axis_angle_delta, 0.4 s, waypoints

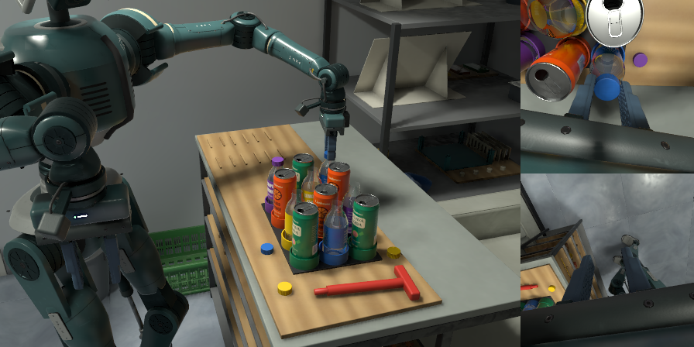R 361 -428 333, 0 0 -100, -85 -53 0, 36. L 517 370 170, 0 0 -100, -37 93 0, 31. Base. Camera 744 -871 763, -29 84 -46, 95 32 -2

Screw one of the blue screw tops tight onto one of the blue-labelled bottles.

right position: 0.0 0.0 0.0
left position: -0.1 0.0 -0.7; rotation: 0.00 0.00 -1.00 9.0; gripper: 0.1
